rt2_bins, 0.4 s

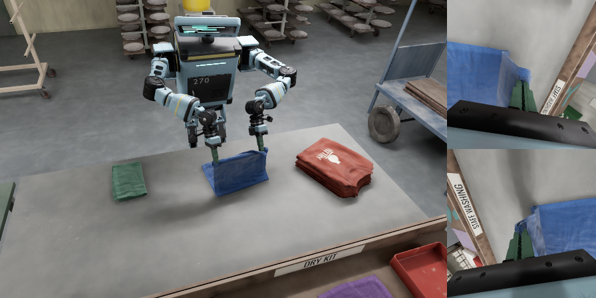R 671 -105 1003, 49 7 -87, -86 -11 -49, 3. L 640 135 1002, 53 6 -85, 84 11 53, 2. Base. Camera 1690 -373 2004, -72 21 -66, 26 96 3

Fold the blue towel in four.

0 158 131 134 131 104 130 255 160 131 134 131 111 127 255 128 128 128
